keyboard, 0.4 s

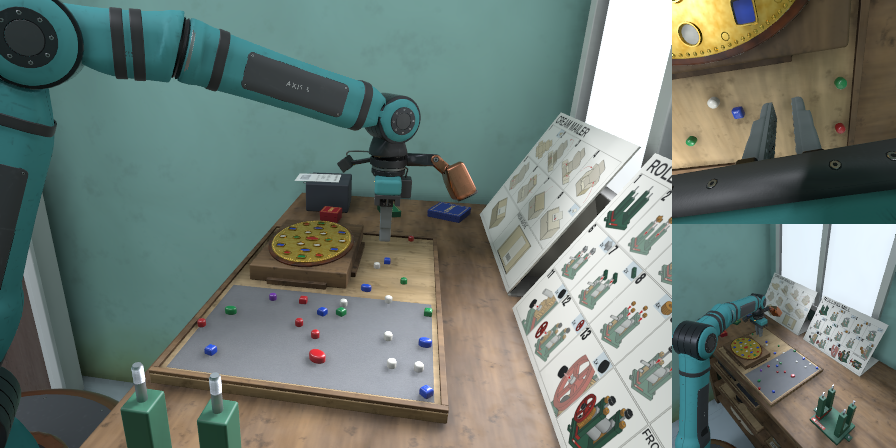R 102 334 853, 0 100 0, 9 0 100, 18. Camera 389, 1 35 94, 100 -1 0

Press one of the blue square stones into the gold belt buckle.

> a1 f7 s48 e1
